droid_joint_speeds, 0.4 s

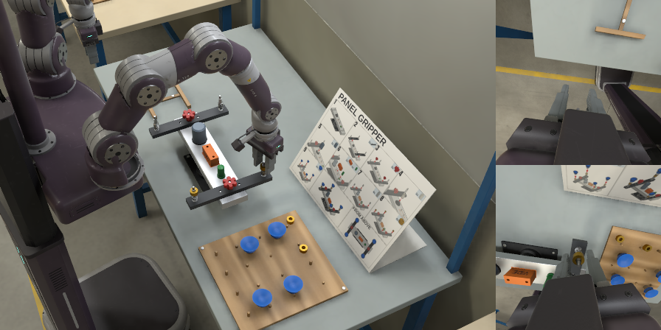R joints 9 35 30 90 0 25 -20, 454 -250 124, 0 0 -100, 20 -98 0, 33. L joints 48 9 44 107 0 20 -60, 261 409 167, 0 0 -100, -21 -98 0, 37. Torso joints 818. Base. Camera -271 -1192 1448, 39 54 -74, 82 -58 0

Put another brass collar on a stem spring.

[0.05, -0.18, -0.06, 0.09, 0.00, 0.16, -0.44, 0.65, 0.00, 0.00, 0.00, 0.00, 0.00, 0.00, 0.00, 0.61, 0.000, 0.000, 0.000, 0.000]
